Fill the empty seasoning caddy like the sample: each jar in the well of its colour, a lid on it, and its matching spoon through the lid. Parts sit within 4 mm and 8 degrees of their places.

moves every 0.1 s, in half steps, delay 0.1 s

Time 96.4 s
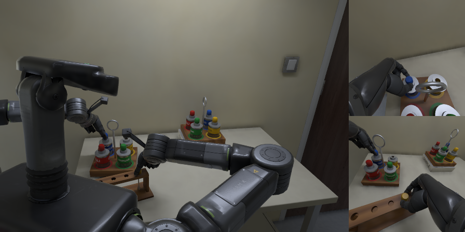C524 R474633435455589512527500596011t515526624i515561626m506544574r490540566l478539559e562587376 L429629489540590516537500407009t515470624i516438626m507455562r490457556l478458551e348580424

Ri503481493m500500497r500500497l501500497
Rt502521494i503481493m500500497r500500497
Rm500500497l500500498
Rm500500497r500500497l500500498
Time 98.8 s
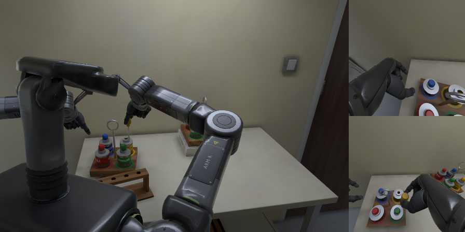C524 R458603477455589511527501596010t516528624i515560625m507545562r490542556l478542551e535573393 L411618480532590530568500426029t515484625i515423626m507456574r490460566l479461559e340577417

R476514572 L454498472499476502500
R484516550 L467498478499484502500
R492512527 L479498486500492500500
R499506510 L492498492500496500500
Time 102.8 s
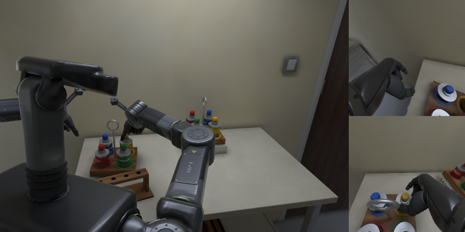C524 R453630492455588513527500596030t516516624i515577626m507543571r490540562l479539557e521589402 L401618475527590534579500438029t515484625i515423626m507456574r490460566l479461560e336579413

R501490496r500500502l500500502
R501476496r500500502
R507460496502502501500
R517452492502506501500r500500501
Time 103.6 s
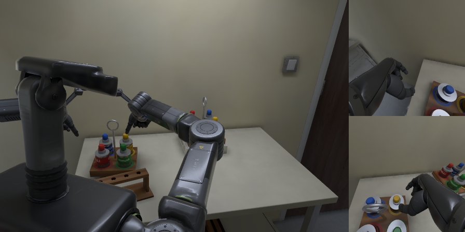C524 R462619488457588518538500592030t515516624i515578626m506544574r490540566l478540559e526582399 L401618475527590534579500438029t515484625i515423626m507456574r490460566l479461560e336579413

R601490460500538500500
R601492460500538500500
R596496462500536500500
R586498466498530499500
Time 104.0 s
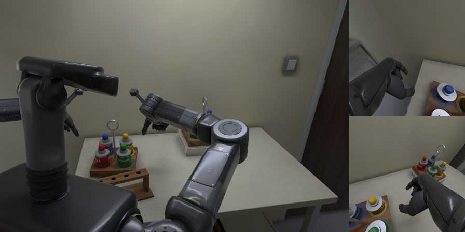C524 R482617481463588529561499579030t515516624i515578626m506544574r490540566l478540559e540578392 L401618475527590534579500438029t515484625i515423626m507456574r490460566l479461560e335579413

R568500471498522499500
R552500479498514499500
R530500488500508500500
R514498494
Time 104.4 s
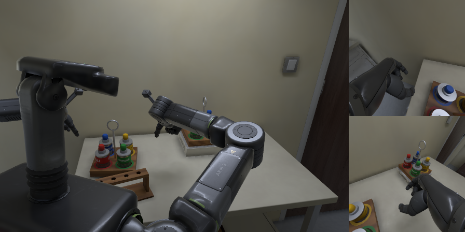C524 R494618477467588534571500570030t515516624i515578626m506544574r490540566l478540559e548577387 L401618475527590534579500438029t515484625i515423626m507456574r490460566l479461560e335579413

hold
hold
hold
hold
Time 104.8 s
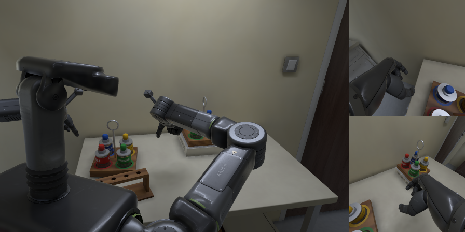C524 R495618477467588534572500570030t515516624i515578626m506544574r490540566l478540559e549577386 L401618475527590534579500438029t515484625i515423626m507456574r490460566l479461560e335579413

hold
hold
hold
hold
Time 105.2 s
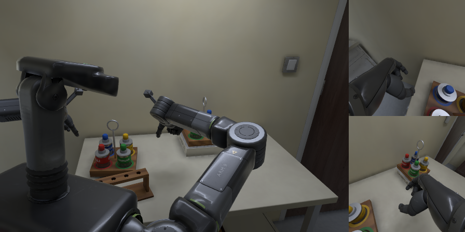C524 R495618477467588534572500570030t515516624i515578626m506544574r490540566l478540559e549577386 L401618475527590534579500438029t515484625i515423626m507456574r490460566l479461560e335579413

done
